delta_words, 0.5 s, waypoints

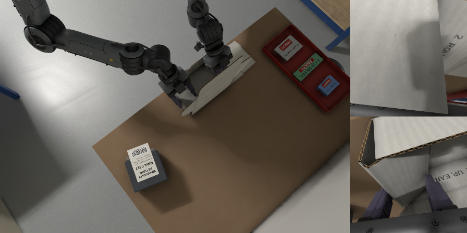R 43 875 282, 43 84 -33, 77 -15 62, 58. L 199 917 384, 39 80 -46, 77 -1 64, 7. Base. Camera 939, 0 97 24, 100 0 0

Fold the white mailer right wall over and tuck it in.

R right 1 down 32 away 3 tipnear 5 tipleft 7 close 2 L left 5 down 15 away 6 cw 1 tipright 1 close 7 B500500500
